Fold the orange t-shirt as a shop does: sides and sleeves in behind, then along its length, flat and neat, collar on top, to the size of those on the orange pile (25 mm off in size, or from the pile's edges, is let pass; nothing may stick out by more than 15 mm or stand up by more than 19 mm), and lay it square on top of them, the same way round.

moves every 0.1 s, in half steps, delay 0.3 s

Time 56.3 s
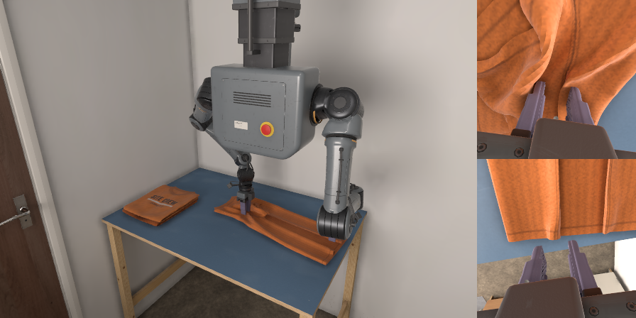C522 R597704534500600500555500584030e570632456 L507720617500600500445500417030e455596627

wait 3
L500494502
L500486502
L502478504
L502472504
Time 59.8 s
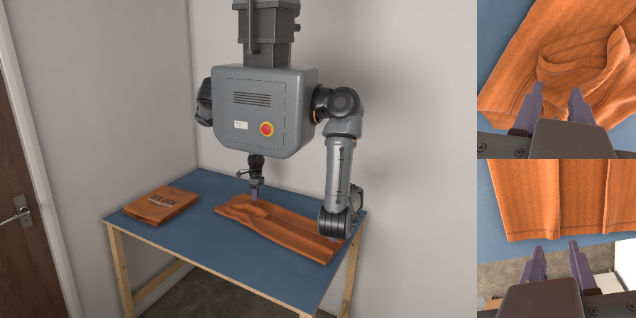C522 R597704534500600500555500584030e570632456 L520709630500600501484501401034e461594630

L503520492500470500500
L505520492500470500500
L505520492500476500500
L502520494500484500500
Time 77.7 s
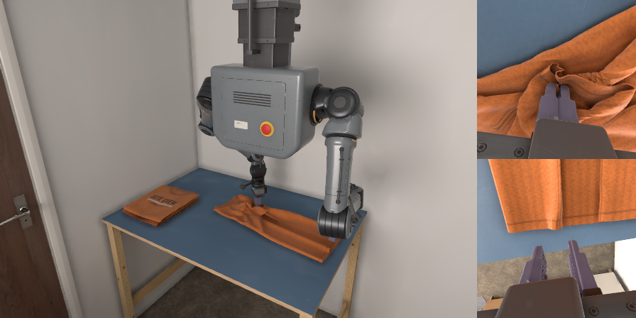C522 R597704534500600500555500584030e570632456 L522720627500600500520500402004e465603625

hold
L500498500
hold
L500498500
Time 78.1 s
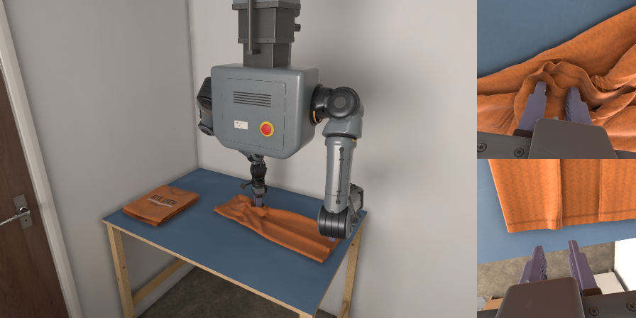C522 R597704534500600500555500584030e570632456 L523719628500600500520500402028e465602625

L500494500
L500486500500500500503
L498478500
L498474500
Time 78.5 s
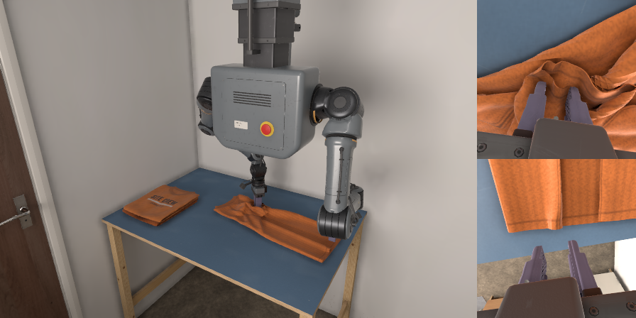C522 R597704534500600500555500584030e570632456 L523718627500600500520500402028e464602626

L498470500e489480511
L496466498500502500500
L496466500500512500500
L494468498500524500503
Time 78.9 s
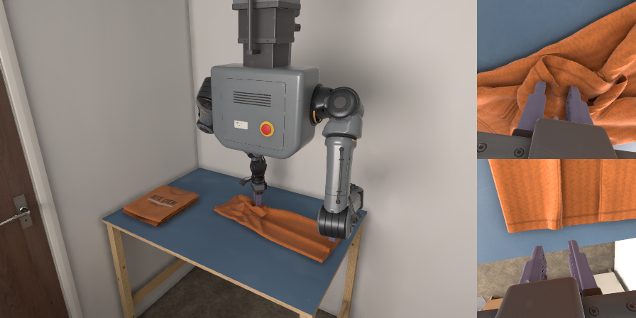C522 R597704534500600500555500584030e570632456 L522713627500600500520500402031e462599627

L494470498500530500500
L494470498500530500509
L492472497500530500500
L490474497500530500508
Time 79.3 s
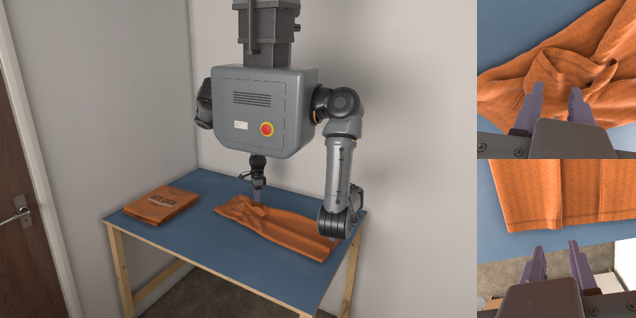C522 R597704534500600500555500584030e570632456 L521705627500600501505501400034e459594629

L488474497500530500500
L488474497500530500506
L488478495500528500500
L490480497500524500503
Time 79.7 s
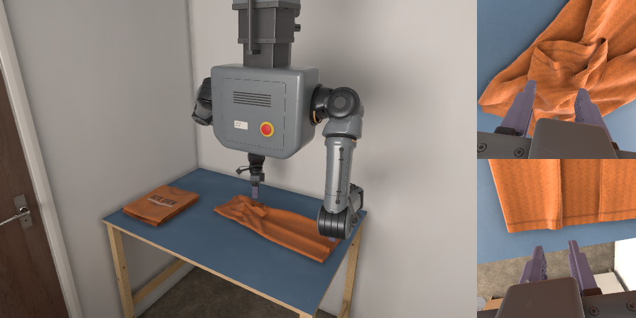C522 R597704534500600500555500584030e570632456 L519699626500600501481501402051e456590631

L492486497500518500500
L494492498500512500500
L496496500500506500500
hold
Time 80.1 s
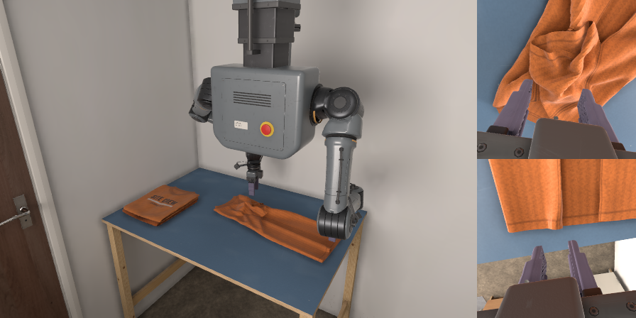C522 R597704534500600500555500584030e570632456 L517695626501600501463501407060e453587631

hold
hold
B501504500
B503515500
B506529500
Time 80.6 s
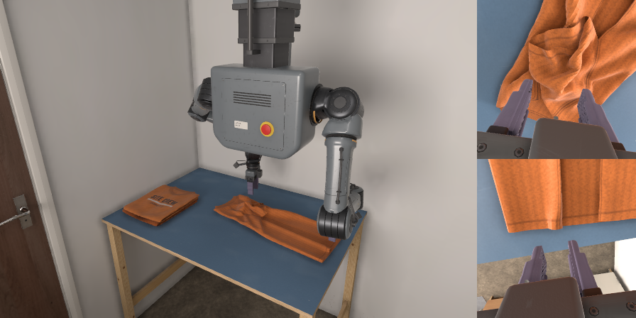C522 R597704534500600500555500584030e570632456 L516694626501600501461501408060e452587631

B508542500
B510551500
B511554500
B510551500
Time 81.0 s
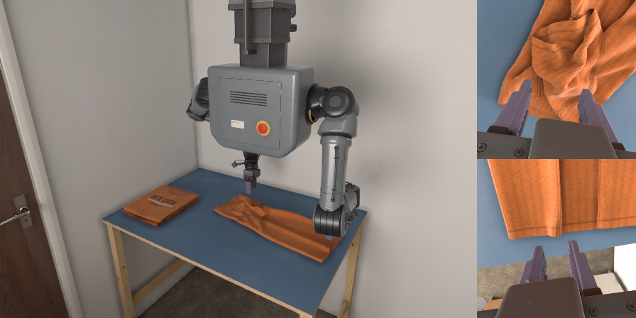C522 R591704540500600500555500584030e561632464 L510694632501600501461501408060e444587640

B508543500
B506530500
B503515500
hold
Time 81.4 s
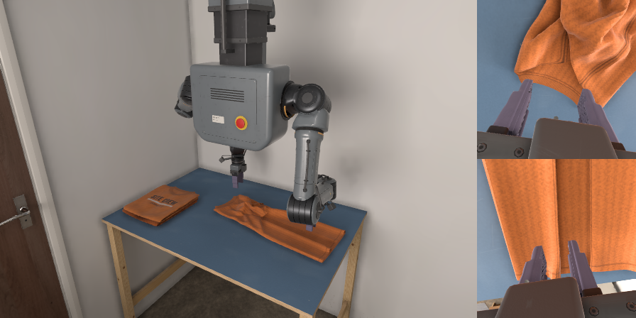C522 R573704557500600500555500584030e545632480 L493694649501600501461501408060e428587656

hold
hold
hold
hold
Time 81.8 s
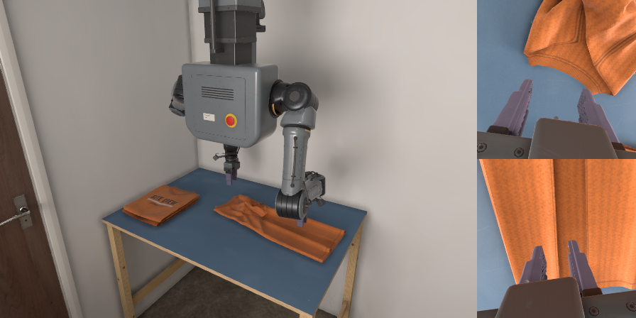C522 R569704561500600500555500584030e542632483 L489694653501600501461501408060e425587658

hold
R500500502
R493498510
R487494517500500500503
R480490531
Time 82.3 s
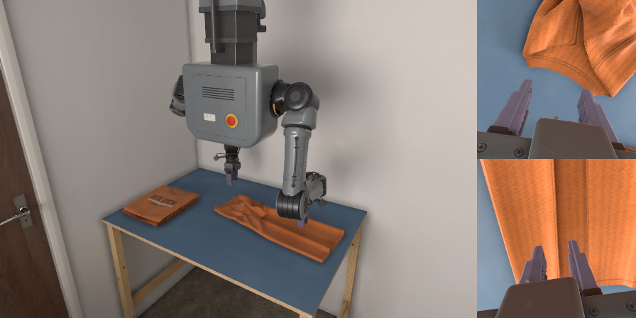C522 R570704561500600500555500584030e542632483 L489694652501600501461501408060e425587658

R471488542500500500506
R465486548
R462486551500500500508
R462488553
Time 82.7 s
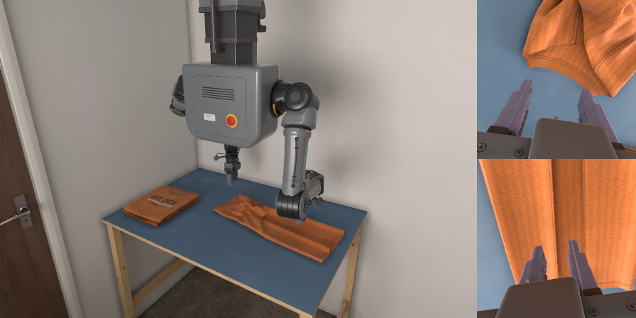C522 R566702566500600500555500584030e542634487 L489694652501600501461501408060e425587658

R462488553500500500503
R460488553
R460490553500500500503
R460492553
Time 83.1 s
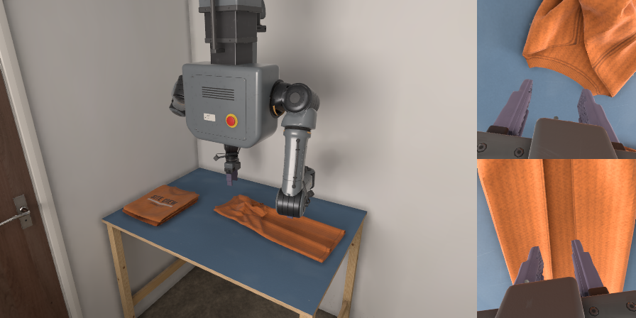C522 R558699577500600500555500584041e543637495 L489694652501600501461501408060e425587658

R460494553
R460494553
R460496551502500500505
R463496547
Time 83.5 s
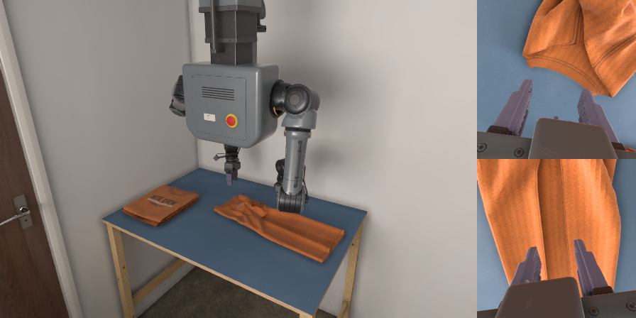C522 R549697589500600500555500584044e545639505 L489694652501600501461501408060e425587658

R467498542
R474498534
R482500523
R491500509
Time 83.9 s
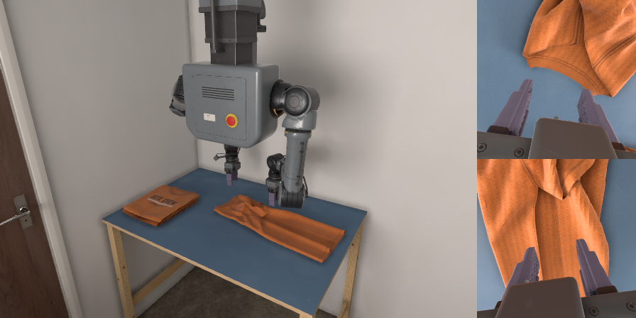C522 R540696600501600500555499584049e547639515 L489694652501600501461501408060e425587658

hold
R500500500
hold
hold
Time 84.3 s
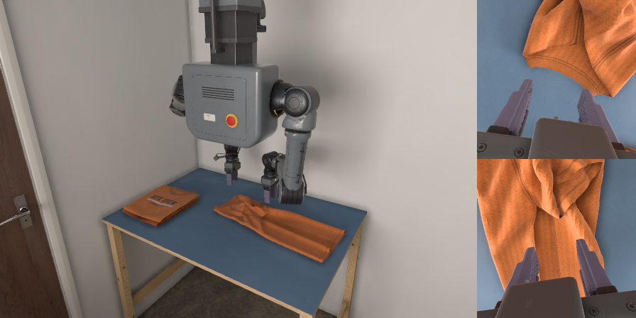C522 R537696604500600500555499584049e547639518 L489694652501600501461501408060e425587658

R496502504
R490506505
R483510509
R479514513
R477516512
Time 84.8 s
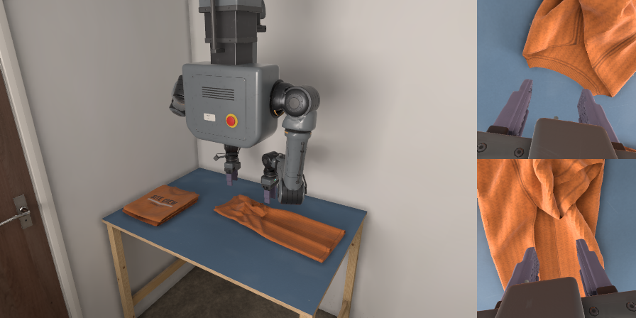C522 R536697605500600501555499584049e547639519 L489694652501600501461501408060e425587658

R479520513
R481522511498500502500
R483522511500500502497
R481526509
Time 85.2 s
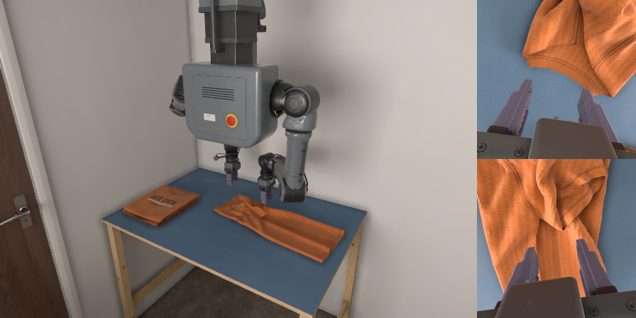C522 R532700607500600500555499584049e550639523 L489694652501600501461501408060e425587658

R488528505500500500500
R490530505
R492530505
R496532504
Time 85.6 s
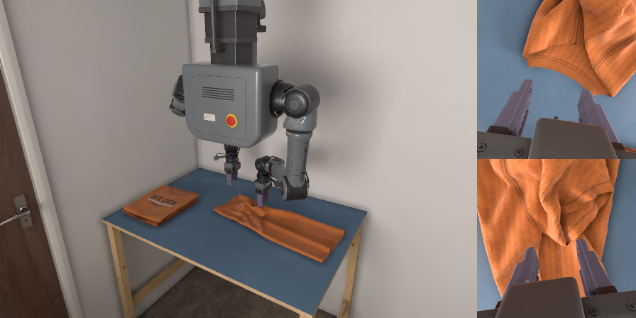C522 R528706609500600500555500584046e552639527 L489694652501600501461501408060e425587658

R496532502
R498524502
R500516500
R500508500
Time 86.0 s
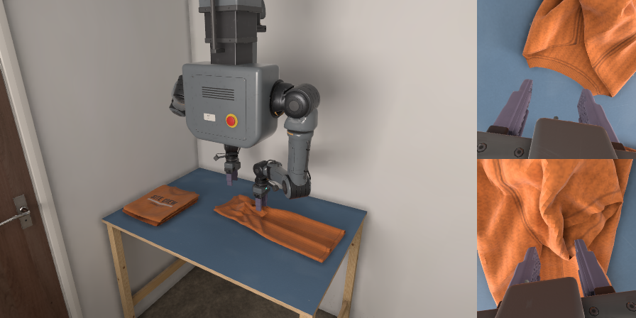C522 R526713610500600500555500584046e555638530 L489694652501600501461501408060e425587658

hold
hold
R500500500500500500491
hold
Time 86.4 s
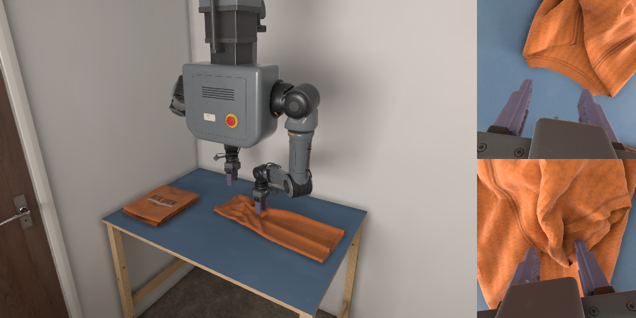C522 R526716611500600500555500584046e555638531 L489694652501600501461501408060e425587658

hold
hold
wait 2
R500500500500500500491
hold
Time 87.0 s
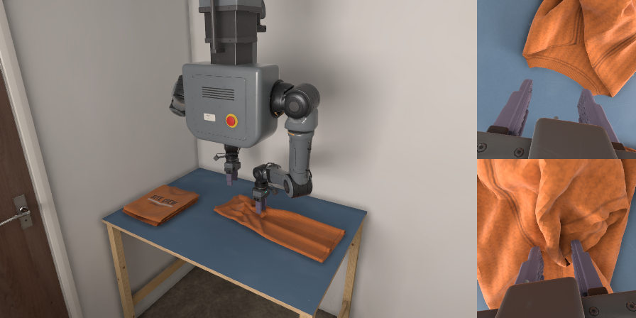C522 R526716611500600500555500584037e555638531 L489694652501600501461501408060e425587658

R500500500500500500490
hold
hold
hold
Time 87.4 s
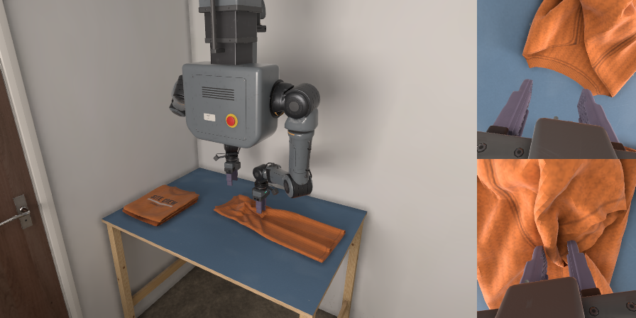C522 R526716611500600500555500584018e555638531 L489694652501600501461501408060e425587658

R500500500500500500491
hold
hold
hold
R500500500500500500495
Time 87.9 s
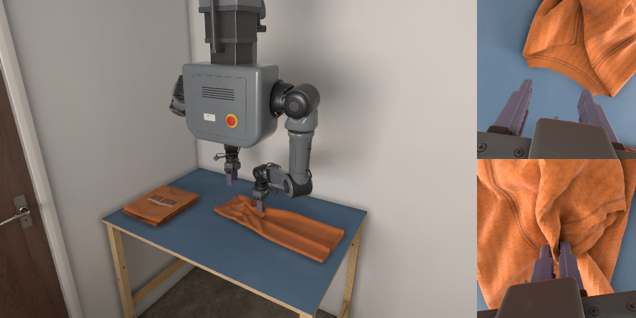C522 R526716611500600500555500584009e555638531 L489694652501600501461501408060e425587658

hold
hold
hold
hold
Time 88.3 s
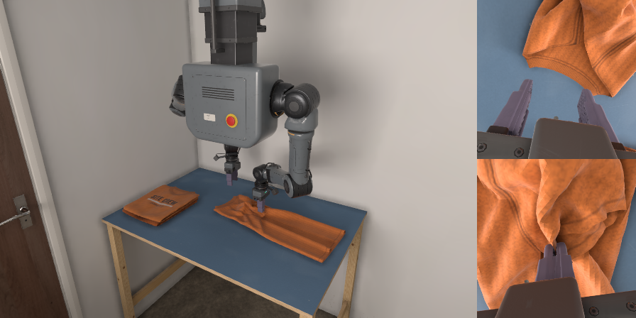C522 R526716611500600500555500584002e555638531 L489694652501600501461501408060e425587658

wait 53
R498494500
R498488498
R496482496
R496476496
R492474493
R492474493
R493474491
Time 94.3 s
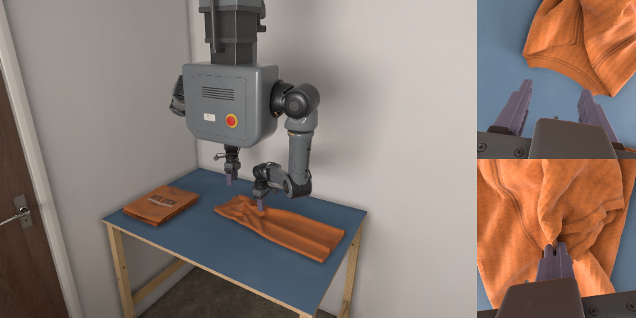C522 R526712610500600500555500584002e554638529 L489694652501600501461501408060e425587658

R491476491
R491478489
R491478489
R491478487
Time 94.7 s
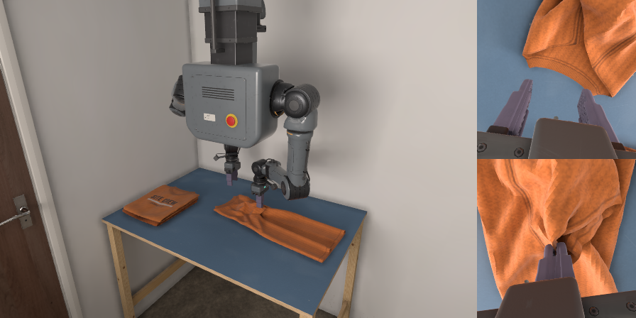C522 R524707608500600500555500584002e551639526 L489694652501600501461501408060e425587658

R489480489
R491486491
R494490494
hold
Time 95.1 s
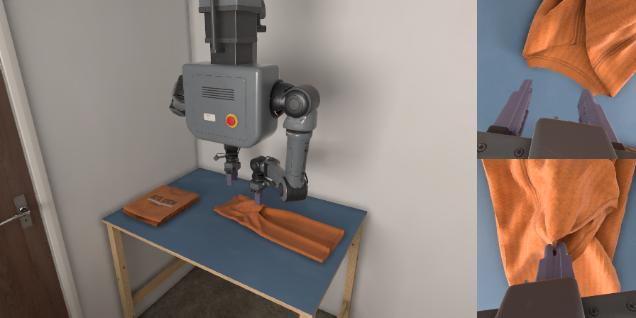C522 R522702606500600500555500584002e549639523 L489694652501600501461501408060e425587658

R498498498
R498500500
hold
hold
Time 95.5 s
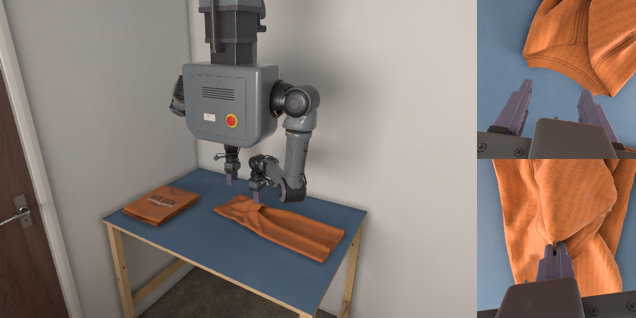C522 R521700605500600500555500584002e548639522 L489694652501600501461501408060e425587658

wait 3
Re503500490
hold
Re505502490
hold
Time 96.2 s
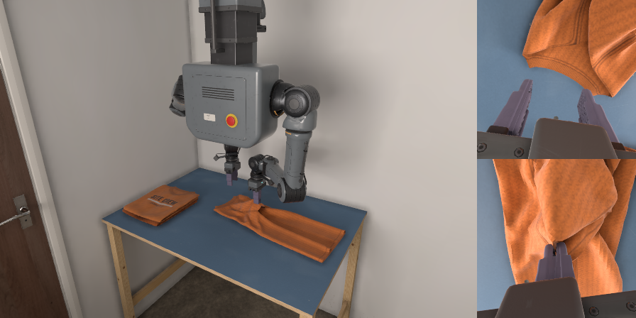C522 R521700605500600500555500584002e548639521 L489694652501600501461501408060e425587658

hold
hold
R500496498e507500492
R496490496e507500490
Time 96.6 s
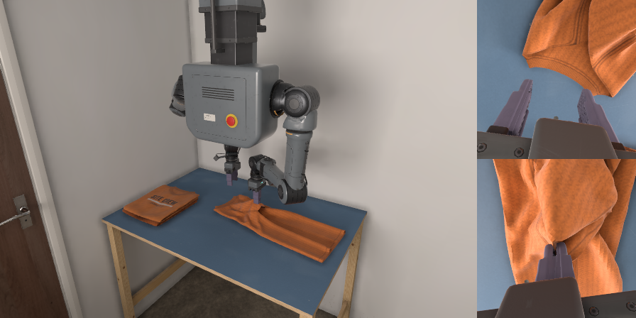C522 R521700605500600500555500584002e548639520 L489694652501600501461501408060e425587658

R493486489e504500494
R493482489
R491480487
R489478483
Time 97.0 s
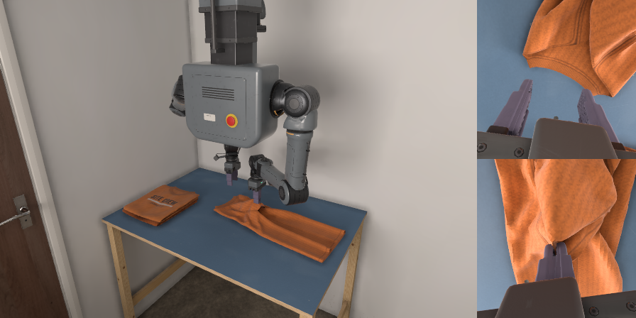C522 R520699604500600500555500584002e549639518 L489694652501600501461501408060e425587658

R487478483
R485478481
R483480479
R485482479
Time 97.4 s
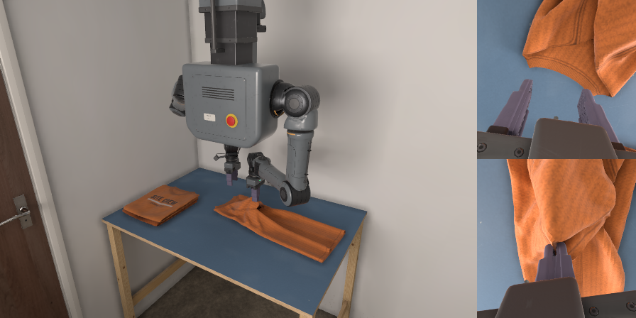C522 R518694601500600500555500584002e551639516 L489694652501600501461501408060e425587658

R484482477
R482484477
R482486475
R482486473
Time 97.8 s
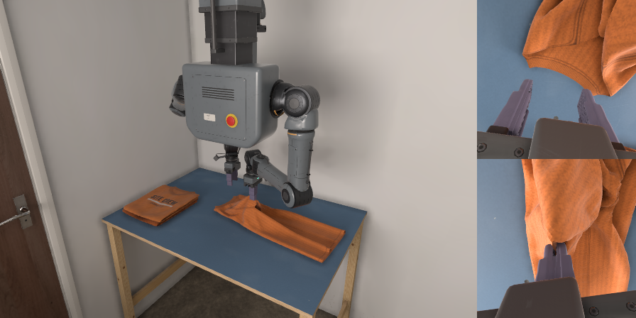C522 R515689596500600500555500584002e552639513 L489694652501600501461501408060e425587658

R480486473
R478488472
R482490473
R484492477e516498499
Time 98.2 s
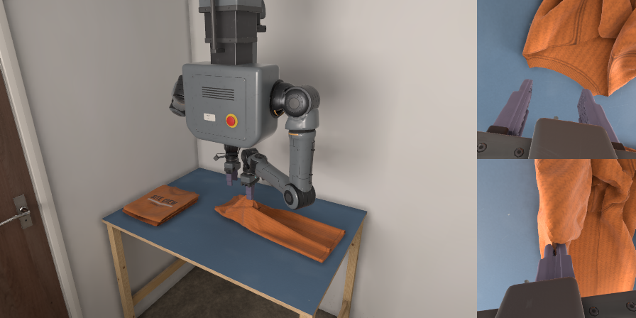C522 R510686590500600500555500584002e554639511 L489694652501600501461501408060e425587658

R487496481e516500505
R491498487e510500503
R494498494
hold
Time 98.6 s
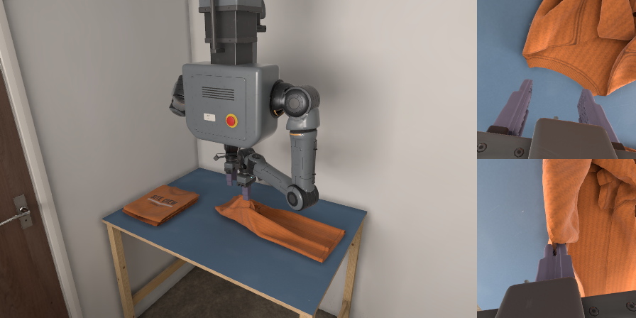C522 R506684585500600500555500584002e557639510 L489694652501600501461501408060e425587658

hold
hold
hold
hold
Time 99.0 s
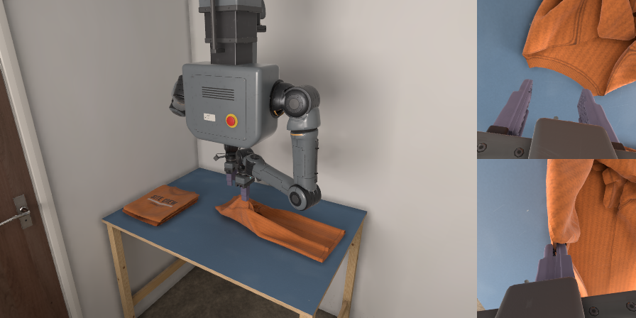C522 R505684583500600500555500584002e558639511 L489694652501600501461501408060e425587658

hold
hold
hold
R494500494 L502500498
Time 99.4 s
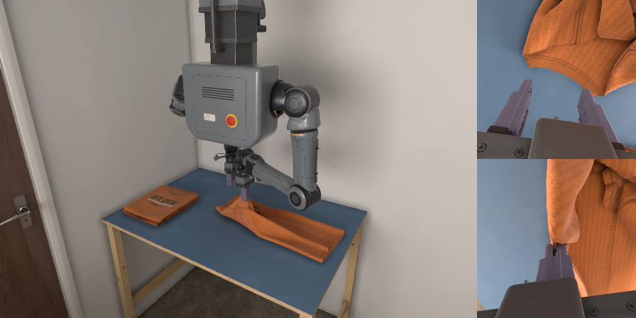C522 R505684583500600500555500584002e558639511 L489694652501600501461501408060e425587658

R491500489e508500505 L504498496
R495500492e513500511
R498500498e511498513
Re509498513 L500500500500500500503
R493502491 L502500496
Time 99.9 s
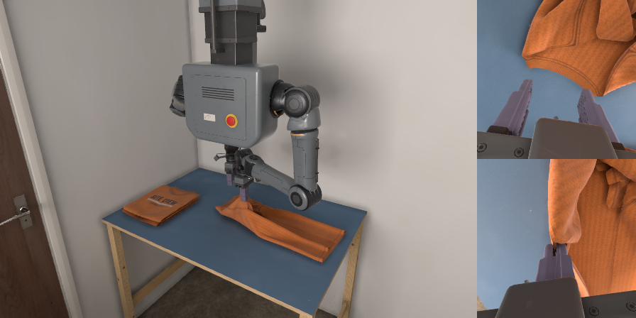C522 R504684582500600500555500584002e559639512 L490694652501600501461501408060e425587658

R485504479 L507500490500500500505
R476504468 L511498487
R470508464 L513496485500500500503
R468512464 L515494483
